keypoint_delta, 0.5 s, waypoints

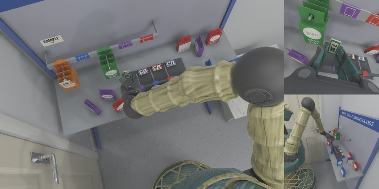R -113 940 419, -18 60 78, 97 0 23, 27. Camera 1115, -5 94 34, 100 5 0

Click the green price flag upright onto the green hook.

R450502466568448544499418534
